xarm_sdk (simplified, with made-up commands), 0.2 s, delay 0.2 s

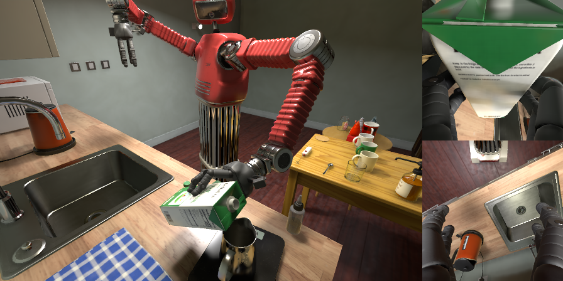R 470 42 410, 0 0 -100, 0 100 0, 126, tips 18 -74 147, 18 74 147, -18 74 147, -18 -74 147. L 413 715 142, 97 9 -23, 24 -43 87, 52, tips 18 34 146, 18 -34 146, -18 -34 146, -18 34 146. Camera 540 1051 483, -38 -82 -44, -91 42 -1
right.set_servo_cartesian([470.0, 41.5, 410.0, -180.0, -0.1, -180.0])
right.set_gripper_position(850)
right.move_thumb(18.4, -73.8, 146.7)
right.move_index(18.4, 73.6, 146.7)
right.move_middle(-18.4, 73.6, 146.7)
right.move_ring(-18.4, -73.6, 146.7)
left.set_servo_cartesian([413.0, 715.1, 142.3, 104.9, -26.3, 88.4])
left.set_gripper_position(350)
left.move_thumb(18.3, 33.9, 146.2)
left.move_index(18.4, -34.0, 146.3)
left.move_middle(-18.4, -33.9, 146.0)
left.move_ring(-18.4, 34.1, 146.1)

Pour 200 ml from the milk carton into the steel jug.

right.set_servo_cartesian([469.7, 41.0, 410.2, -180.0, 0.0, -180.0])
left.set_servo_cartesian([415.0, 708.9, 148.4, 100.0, -19.2, 90.3])
left.set_gripper_position(250)
left.move_thumb(18.4, 11.8, 139.8)
left.move_index(18.4, 0.0, 134.6)
left.move_middle(-18.4, -0.9, 135.4)
left.move_ring(-18.4, 1.6, 135.6)
